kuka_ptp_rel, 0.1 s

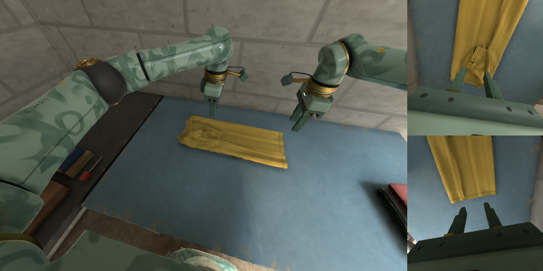R joints 112 32 -105 78 -109 100 -76, 587 -196 960, -1 1 -100, 100 -1 -1, 40. L joints 99 16 -83 70 126 -118 4, 589 87 958, 1 0 -100, -100 -1 -1, 40. Torso joints 266. Base. Camera 173 21 1298, 63 16 -76, 24 -97 0

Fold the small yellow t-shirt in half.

R: PTP_REL {A1 -0.06, A2 -0.14, A3 -0.02, A4 -0.25, A5 0.03, A6 0.01, A7 -0.11}
L: PTP_REL {A1 -0.06, A2 -0.06, A3 0.03, A4 -0.23, A5 -0.05, A6 0.01, A7 -0.17}
SET_base({forward -2.1, left -12.5, turn_left 1.20})
